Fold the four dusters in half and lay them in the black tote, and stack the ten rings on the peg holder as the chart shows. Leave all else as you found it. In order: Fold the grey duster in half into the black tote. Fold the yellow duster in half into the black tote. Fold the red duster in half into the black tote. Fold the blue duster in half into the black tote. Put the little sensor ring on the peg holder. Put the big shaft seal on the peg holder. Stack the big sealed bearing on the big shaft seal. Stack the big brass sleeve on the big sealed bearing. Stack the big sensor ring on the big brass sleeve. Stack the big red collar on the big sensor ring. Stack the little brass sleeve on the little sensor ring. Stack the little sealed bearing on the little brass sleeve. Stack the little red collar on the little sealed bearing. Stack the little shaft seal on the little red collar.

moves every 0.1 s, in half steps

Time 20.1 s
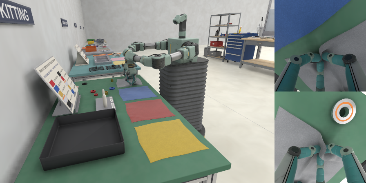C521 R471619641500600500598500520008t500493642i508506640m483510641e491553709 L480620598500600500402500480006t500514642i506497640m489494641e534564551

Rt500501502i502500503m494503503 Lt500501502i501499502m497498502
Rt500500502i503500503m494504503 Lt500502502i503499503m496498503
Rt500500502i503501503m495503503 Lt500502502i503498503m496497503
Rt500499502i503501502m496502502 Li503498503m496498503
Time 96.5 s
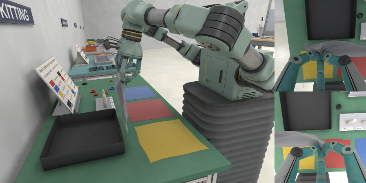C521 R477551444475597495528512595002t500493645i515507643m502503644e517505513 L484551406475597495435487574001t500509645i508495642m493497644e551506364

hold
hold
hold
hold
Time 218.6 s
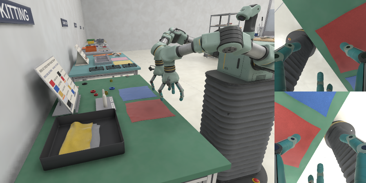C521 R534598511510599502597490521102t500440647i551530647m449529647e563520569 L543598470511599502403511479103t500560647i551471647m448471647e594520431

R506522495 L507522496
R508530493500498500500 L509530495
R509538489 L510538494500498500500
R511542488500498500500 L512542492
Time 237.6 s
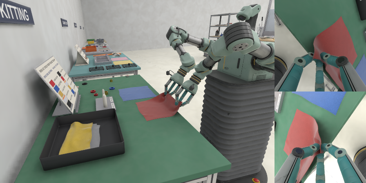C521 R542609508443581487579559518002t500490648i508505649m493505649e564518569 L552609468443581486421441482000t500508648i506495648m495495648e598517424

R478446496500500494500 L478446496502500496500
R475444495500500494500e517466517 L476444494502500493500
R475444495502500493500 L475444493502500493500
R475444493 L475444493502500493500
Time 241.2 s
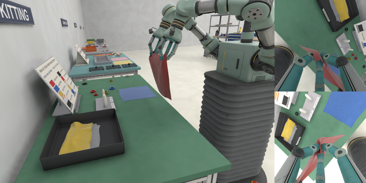C521 R518542497458590490588543521002t500490648i508505649m493505649e577491566 L527542458459590490412457480000t500508647i506495648m495495648e611490424

B538528500
R500498497 B543532499
B547534499
L507494502498500501500 B550536500
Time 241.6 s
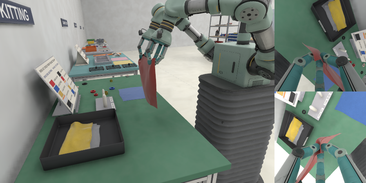C521 R502542479459591491588542521002t500490648i508505649m493505649e562491549 L511542439459591491412458480000t500508647i506495648m495495648e596490407

L504496502 B551537500
B551537500
B549536500
B546534499
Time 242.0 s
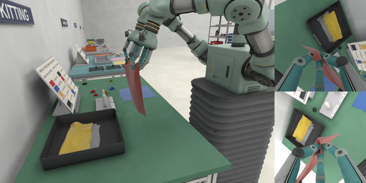C521 R484542459459591491588542521002t500490648i508505649m493505649e545490529 L493542419459591490412457480000t500508647i506495648m495495648e579490387

B541531499
B535526500
B529521500
B522515500
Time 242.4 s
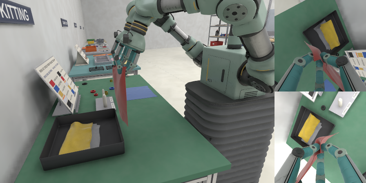C521 R473542445459591491588542521002t500490648i508505649m493505649e533490515 L482542405458590491412457480000t500508647i506495648m495495648e566489373

B513510500
hold
hold
hold
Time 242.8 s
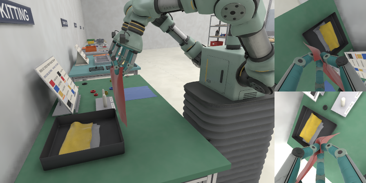C521 R472542444459591491588542520002t500490648i508505649m493505649e530490512 L481542404458590490412457480000t500508647i506495648m495495648e564489369

hold
hold
hold
hold
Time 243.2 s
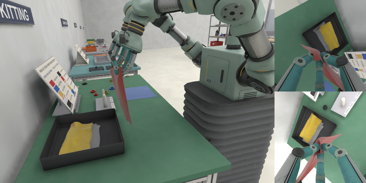C521 R471542444459591491588542521002t500490648i508505649m493505649e530491511 L480542404459590490412457480000t500508647i506495648m495495648e563490370

hold
hold
R504496502 L504496502
hold
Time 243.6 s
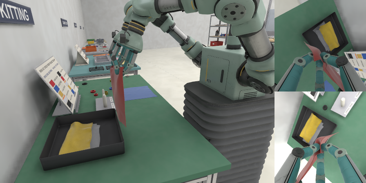C521 R471542444459591491588542520002t500490648i508505649m493505649e530490511 L480542404458590490412457480000t500508647i506495648m495495648e563489370

hold
hold
hold
R504498502
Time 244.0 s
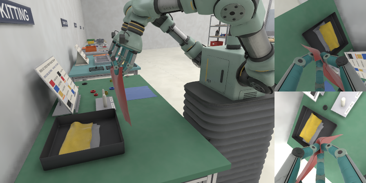C521 R471542444459591491588542521002t500490648i508505649m493505649e530491511 L480542404458590490412457480000t500508647i506495648m495495648e563490370

hold
hold
hold
hold
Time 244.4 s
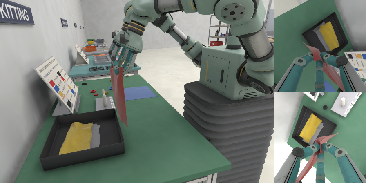C521 R471542444459591491588542521002t500490648i508505649m493505649e530491511 L480542404458590490412457480000t500508647i506495648m495495648e563490370

hold
hold
hold
hold
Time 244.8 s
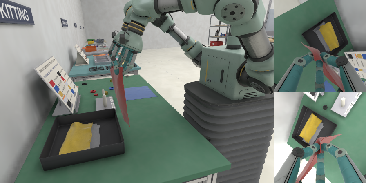C521 R471542444459591491588542520002t500490648i508505649m493505649e530491511 L480542404458590490412457480000t500508647i506495648m495495648e563490370

hold
hold
hold
hold
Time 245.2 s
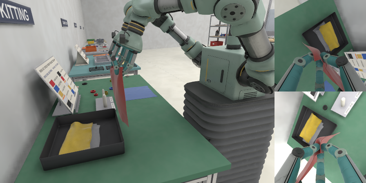C521 R471542444459591491588542520002t500490648i508505649m493505649e530491511 L480542404458590490412457480000t500508647i506495648m495495648e563490370

hold
hold
hold
hold
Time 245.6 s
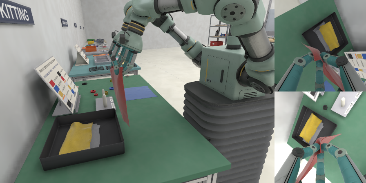C521 R471542444459591491588542520002t500490648i508505649m493505649e530491511 L480542404458590490412457480000t500508647i506495648m495495648e563490370

hold
hold
hold
hold
hold
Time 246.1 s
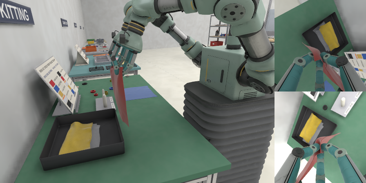C521 R471542444459591491588542520002t500490648i508505649m493505649e530491511 L480542404458590490412457480000t500508647i506495648m495495648e563490370

R497496500 L499498498
R492496497 L492498497
R482498492500500503500 L482498492500500503500
R475498490498500504500 L475498490
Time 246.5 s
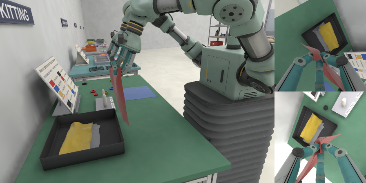C521 R469542443458590491588543520002t500490648i508505649m493505649e529491510 L478542403458590490412457480000t500508647i506495648m495495648e562490370

R467498486498500504500 L467498486498500504500
R461496486498500504500 L463498485500500506500
R460500485500500506500 L461500486500500506500
R463504488498500507500 L463504485500500506500
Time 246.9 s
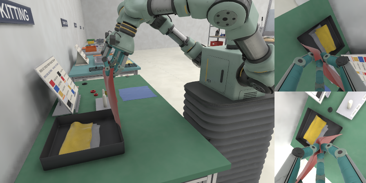C521 R462542440456589490587545520002t500490648i508505649m493505649e527494505 L471542400456589490413455480000t500508647i506495648m495495648e559493371

R468514488498500507500 L468510488497500505500
R471518491 L471518491498498507500
R475524493498500504500 L473524494
R476528494498500504500 L476530494500500506500
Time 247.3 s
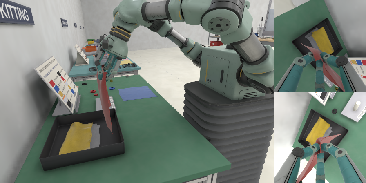C521 R456546438453588489586548520002t500490648i508505649m493505649e524497502 L465545398453588489415452480000t500508647i506495648m496495648e555496372

R478532496500500506500 L479534494
R480534496500500506500 L482532495498500504500
R483528496 L483528496
R487524498498500504500 L486522496498500504500
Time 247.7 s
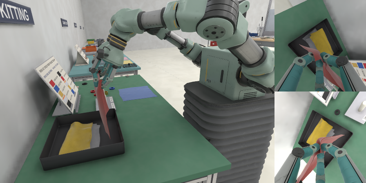C521 R451552437451586489584550520002t500490648i508505649m493505649e521501502 L460552397451586489416450481000t500508647i506495648m496495648e552500371

R490516498 L490518498
R494512500 L493512498
R497506500 L497504500
L500500500
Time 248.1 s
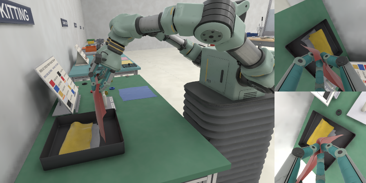C521 R449555436450586488584551519002t500490648i508505649m493505649e520503501 L458555397450586488416449481000t500508647i506495648m496495648e551502371

hold
hold
hold
hold
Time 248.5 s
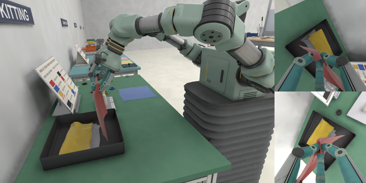C521 R449555436450586488584552519002t500490648i508505649m493505649e520503501 L458555397450586488416449481000t500508647i506495648m496495648e551502371

hold
hold
hold
hold
hold
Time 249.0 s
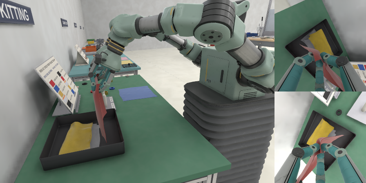C521 R449555436450586488584552519002t500490648i508505649m493505649e520503501 L458555397450586488416449481000t500508647i506495648m496495648e551502371

hold
hold
hold
hold
R498498501 L500498500
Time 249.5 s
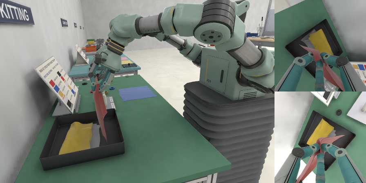C521 R449555436450586488584552519002t500490648i508505649m493505649e520503501 L458555397450586488416449481000t500508647i506495648m496495648e551502371

R496500501 L497500500500500503500
R492502499500500503500 L493502498
R487504498498500504500 L489504496500500503500
R483504496500500506500 L482506495500500506500
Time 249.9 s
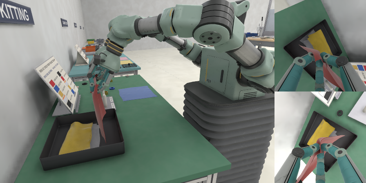C521 R447556436449585488583553519002t500490648i508505649m493505649e519504501 L456556396449585488417448481000t500508647i506495648m496495648e550503371

R478506496500500506500 L478506496
R476508494500500506500 L476508494498500507500
R476512494498500507500 L478510496498500507500
R478514496498500507500 L478514496498500507500
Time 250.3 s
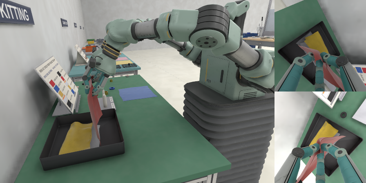C521 R442557435446583488581555519002t500490648i508505649m493505649e518507498 L451558395446583488419444481000t500508647i506495648m496495648e548506372

R478516496498500507500 L478516496498500507500
R478518496498500507500 L478518496498500507500
R478520496498500510500 L479520494499500508500
R479522497498500510500 L479520494499500508500
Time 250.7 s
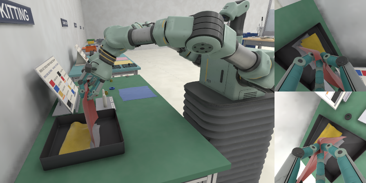C521 R437561434442581487578559518002t500490648i508505649m493505649e516511497 L447561394442581487421441482000t500508647i506495648m496495648e546509373

R480520496497500508500 L479520494499500508500
R480520496498500507500 L479522494498500507500
R480520496498500507500 L480520496498500507500
R479520494498500507500 L479522494497500508500
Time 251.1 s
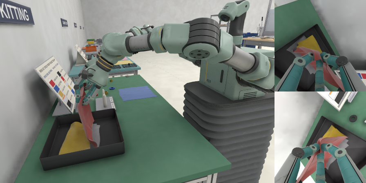C521 R433566433438578486576563517002t500490648i508505649m493505649e514514496 L442566393439578487424437482000t500508647i506495648m496495648e543513373

R479522497498500507500 L479522494497500508500
R479524497498500507500 L479522494498500507500
R479524497499500508500 L480524496498500507500
R479524494499500508500 L480524496499500508500
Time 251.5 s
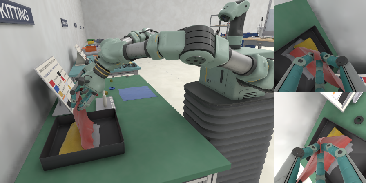C521 R428570432435575485573567517002t500490648i508505649m493505649e513519494 L437570392435575485427434483000t500508647i506494648m496495648e541517373

R480524496497500508500 L480524496499500508500
R480524496497500508500 L480524496498500507500
R480526496498500507500 L479524497497500508500
R480526496498500507500 L479526497497500508500
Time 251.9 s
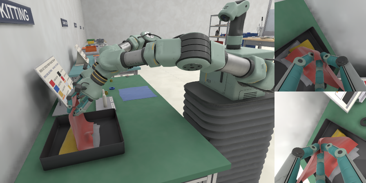C521 R424575431432571484570570516002t500490648i508505649m493505649e511524493 L433575391432572485430430484000t500508647i506494648m496495648e539522374

R479526497498500507500 L479526494499500508500
R480524496499500508500 L479526494498500507500
R480524496499500508500 L479524494498500507500
R480524496498500507500 L480524496498500507500
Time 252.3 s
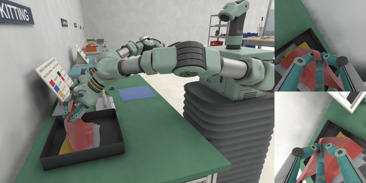C521 R419580429428568484566573516002t500490648i508505649m493505649e510529490 L428581390429568484434427485000t500508647i506494648m496495648e536528376

R479524497497500508500 L480524496499500508500
R480524496497500508500 L480524496499500508500
R480526496499500508500 L480524496498500507500
R480526496499500508500 L480524496498500507500
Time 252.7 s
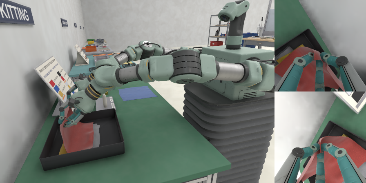C521 R414585429426565483563576514002t500490648i508505649m493505649e509535487 L423585389426565484437424485000t500508647i506494648m496495648e534534378

R482524497498500507500 L482524497497500508500
R485522498498500507500 L483522496498500507500
R487516498498500507500 L489518496498500507500m521515483
R493514498 L493512498
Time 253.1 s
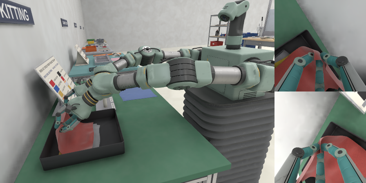C521 R410590427423561483560579514002t500490648i508505649m493505649e509542484 L419590388423562483440421486000t500508647i506494648m496495648e532540380

R496506501 L497508500498500504500
R501502502 L500504500
hold
R507498502
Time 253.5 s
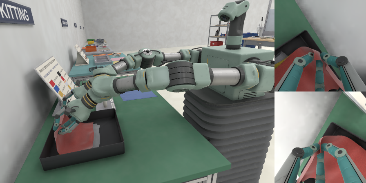C521 R408592427422560482559580514002t500490648i508505649m493505649e509544482 L418592387422560482441420487000t500508647i506494648m496495648e532542381

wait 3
L507496502
R510496505 L510496502
hold
R510496505
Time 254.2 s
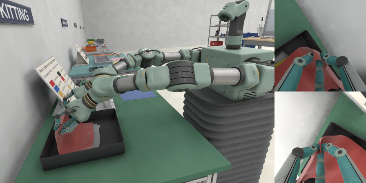C521 R409592427422560482559580514002t500490648i508505649m493505649e509544483 L418592387422560482441420487000t500508647i506494648m496495648e532541381

hold
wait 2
R505498503 L507500502
R507502505 L505502503
R507506505 L507506505502500499500
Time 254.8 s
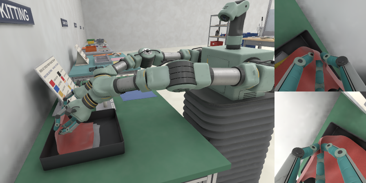C521 R409592427422560482559580514002t500490648i508505649m493505649e509544483 L418592387422560482441420487000t500508647i506494648m496495648e532541381

R505510506 L505510506
R504514507500500497500 L508514506500500497500
R505516509 L508518506500500497500
R508518509502500496500 L509518508500500497500
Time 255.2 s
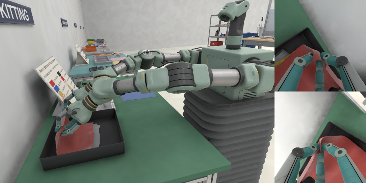C521 R409595428423561483560579514002t500490648i508505649m493505649e509546483 L418595388423562483440421486000t500508647i506494648m496495648e532543382

R511518509502500496500 L511518506502500496500
R514516507500500494500 L515516508500500494500
R517514507500500494500 L518514505500498494500
R521512509500500494500 L522514507500500494500
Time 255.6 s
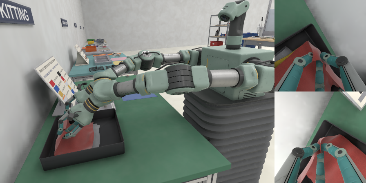C521 R410599429425564483562577514002t500490648i508505649m493505649e508547484 L420599390425564483437423486000t500508647i506494648m496495648e531544382

R524512509502500493500 L524512506502500493500
R527512506502498493500 L525512505502500493500
R527512506502498493500 L525510505502500493500
R525512507502500493500 L525512505502500493500
